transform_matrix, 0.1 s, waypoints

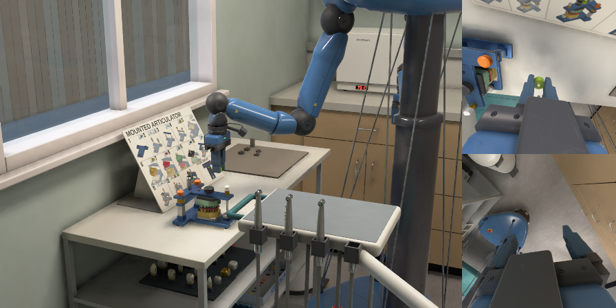R 319 -456 912, 0 0 -100, 0 -100 0, 94. L 203 624 925, 0 -1 -100, 46 -89 1, 21. Base. Camera -1419 1698 1563, 79 -55 -29, -57 -82 -1
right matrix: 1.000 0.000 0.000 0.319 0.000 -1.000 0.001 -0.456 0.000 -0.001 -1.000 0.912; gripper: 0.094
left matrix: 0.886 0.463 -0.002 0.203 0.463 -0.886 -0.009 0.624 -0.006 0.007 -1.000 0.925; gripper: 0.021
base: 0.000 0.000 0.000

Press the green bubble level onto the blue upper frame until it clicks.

right matrix: 1.000 0.000 0.000 0.319 0.000 -1.000 0.000 -0.455 0.000 0.000 -1.000 0.912
left matrix: 0.838 0.546 0.001 0.174 0.546 -0.838 0.000 0.670 0.001 0.000 -1.000 0.935; gripper: 0.000
